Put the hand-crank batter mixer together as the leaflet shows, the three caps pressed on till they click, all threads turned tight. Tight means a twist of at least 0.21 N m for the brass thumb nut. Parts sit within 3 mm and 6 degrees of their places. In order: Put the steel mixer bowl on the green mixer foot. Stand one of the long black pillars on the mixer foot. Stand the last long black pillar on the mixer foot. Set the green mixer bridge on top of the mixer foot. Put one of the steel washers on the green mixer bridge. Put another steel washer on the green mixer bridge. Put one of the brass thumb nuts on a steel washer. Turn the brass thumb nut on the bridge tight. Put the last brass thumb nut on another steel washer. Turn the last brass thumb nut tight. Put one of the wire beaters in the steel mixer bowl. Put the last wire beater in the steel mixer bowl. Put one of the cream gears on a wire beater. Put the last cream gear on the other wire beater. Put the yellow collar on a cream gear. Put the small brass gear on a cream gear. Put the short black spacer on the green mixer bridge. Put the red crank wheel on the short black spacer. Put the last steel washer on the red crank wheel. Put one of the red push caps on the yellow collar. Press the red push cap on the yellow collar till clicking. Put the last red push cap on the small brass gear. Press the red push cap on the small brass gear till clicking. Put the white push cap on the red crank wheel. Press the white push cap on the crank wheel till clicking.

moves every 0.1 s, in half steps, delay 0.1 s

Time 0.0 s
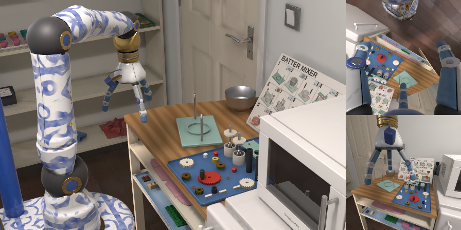C527 R460665590499600500456500590142t500418647i571541647m429541647e426587518

hold
R500494500
R500480500e500482500
R500462500e500464500
R500452500e500454500
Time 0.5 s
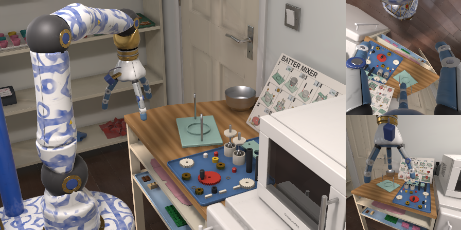C527 R460662590499600500456499590142t500418647i571541647m429541647e426586518

R500448500e498456500
R500452500e498456500
R500464498e502456500
R500482498e504468500
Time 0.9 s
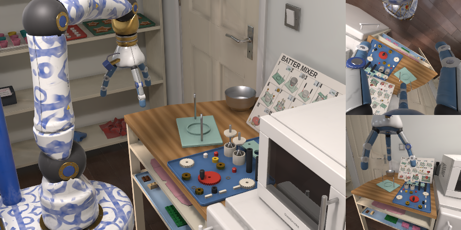C527 R460652590499600500456499590142t500418647i571541647m429541647e426576518

R500494500
hold
hold
hold
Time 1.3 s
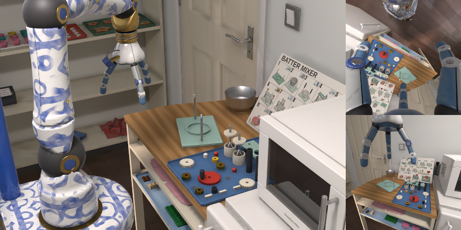C527 R460651590499600500456500590142t500418647i571541647m429541647e426572518

hold
B501503500
B503508500
B505515499
B508523499
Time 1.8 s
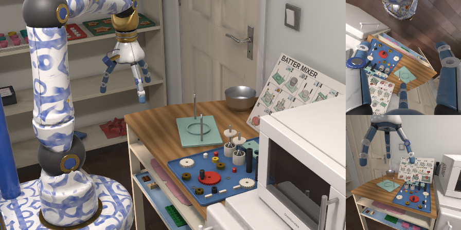C527 R460651592499600500456499590142t500418647i571541647m429541647e426572520

B511530499
B513536498
B515542498
B516548498
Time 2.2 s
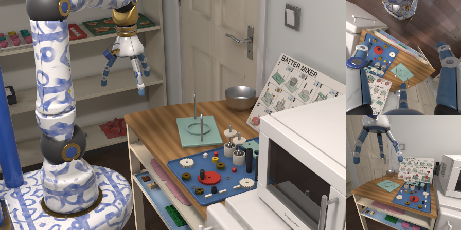C527 R459651606499600500457499590142t500418647i571541647m429541647e425572532

B518553498
B520557497
B522561497
B522564497
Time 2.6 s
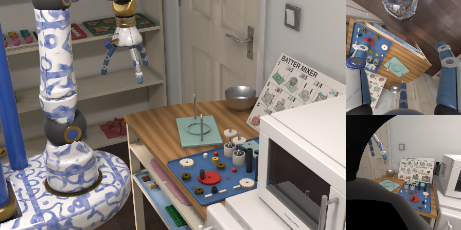C527 R456651629499600500457499590142t500418647i571541647m429541647e422572554

B523565497
B523566497
B524567497
B523566497
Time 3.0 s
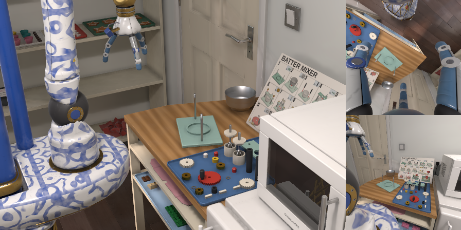C527 R454651658499600500458499591142t500418647i571541647m429541647e419572583

B523564497
B521562497
B521559497
B519555497
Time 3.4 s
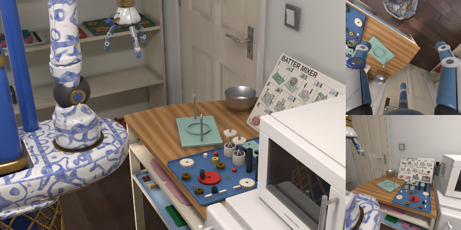C527 R452651685499600500459500591142t500418647i571541647m429541647e417572611

B518550498
B516545498
B514539498
B511533498
